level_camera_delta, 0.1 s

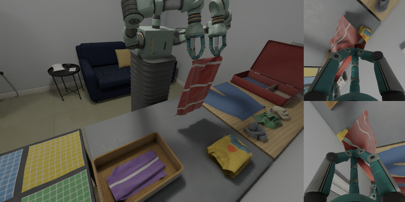R 235 198 648, 20 93 -31, 49 18 85, 0, tips 0 -6 145, 3 3 147, -11 5 146. L 389 198 743, 20 93 -31, 98 -19 6, 0, tips 0 8 146, 5 -1 147, -9 -3 147. Base. Camera 1492, 5 61 79, 100 -8 0

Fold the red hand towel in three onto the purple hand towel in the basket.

R500500500500500500540t500527480i466480464m535480467 L500500500500500500543t500472480i464519464m537519465
